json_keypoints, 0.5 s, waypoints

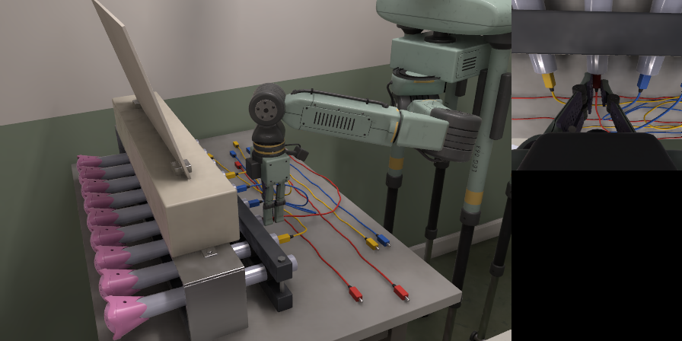R 747 62 64, 0 0 -100, -18 -98 0, 12. Base. Camera 1235 771 600, -48 -75 -45, -83 56 -4
{"arm": {"points": [746.7, 63.0, 184.0, 749.3, 78.2, 63.9, 743.7, 46.7, 64.0]}, "base": [0.0, 0.0, 0.000]}

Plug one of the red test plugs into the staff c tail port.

{"arm": {"points": [746.7, 63.0, 183.9, 750.4, 83.7, 63.8, 742.7, 41.2, 64.0]}, "base": [-0.1, 0.0, 0.000]}
